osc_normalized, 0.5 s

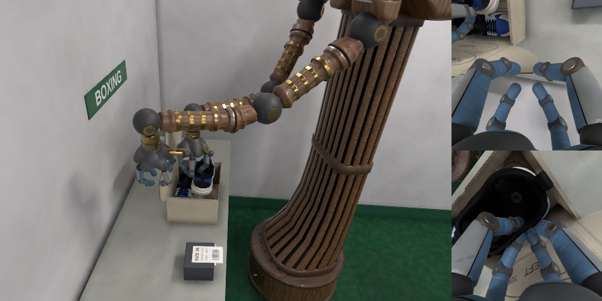R 692 153 1009, 2 6 -100, 99 -17 1, 8, tips 0 -19 178, 8 -2 178, -1 9 178, -5 -3 176. L 835 332 1130, -7 -30 -95, -54 82 -22, 37, tips 0 29 179, 28 0 179, 0 -28 179, -28 0 179. Base. Camera 811 1290 1827, -19 -83 -52, -98 19 6

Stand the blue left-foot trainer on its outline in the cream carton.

[-0.072, 0.010, -0.476, 0.006, 0.013, 0.010, 1.00, 0.000, 0.000, 0.000, 0.000, 0.000, 0.000, 0.000, 0.000, 0.000, 0.000, 0.000, 0.000, 0.000, 0.000, 0.000, 0.000, 0.000, 0.000, 0.62, 0.000, 0.000, 0.000, 0.000, 0.000, 0.000, 0.000, 0.000, 0.000, 0.000, 0.000, 0.000, 0.000, 0.000, 0.000]
